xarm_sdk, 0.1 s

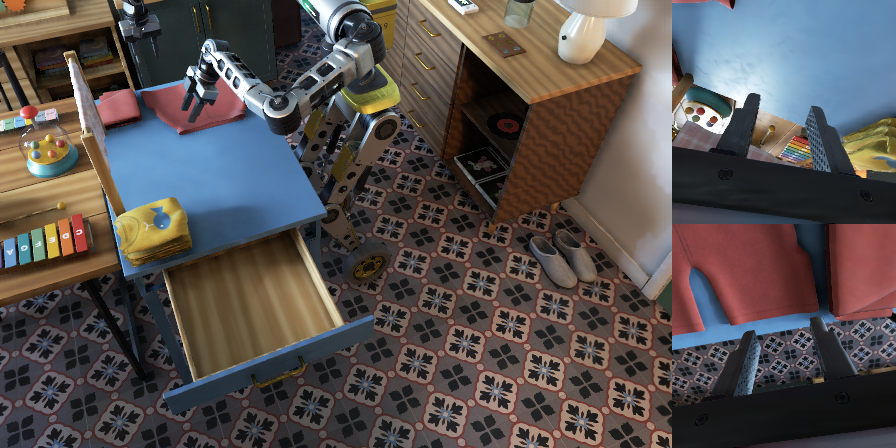R 550 -305 944, 2 0 -100, 100 1 2, 47. L 508 17 936, 52 -7 -85, -8 99 -14, 43. Base. Camera 680 1362 1949, -28 -59 -76, -90 43 0
right.set_servo_cartesian([550.3, -305.3, 943.9, 179.1, 0.3, 90.6])
right.set_gripper_position(363)
left.set_servo_cartesian([508.4, 16.5, 935.6, -170.9, 30.3, -170.6])
left.set_gripper_position(333)
base.move(0.0, 0.0, 0.0)

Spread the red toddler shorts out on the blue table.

right.set_servo_cartesian([556.6, -308.3, 935.9, 178.7, 0.5, 90.1])
left.set_servo_cartesian([509.3, -1.2, 928.9, -175.4, 28.5, -180.8])
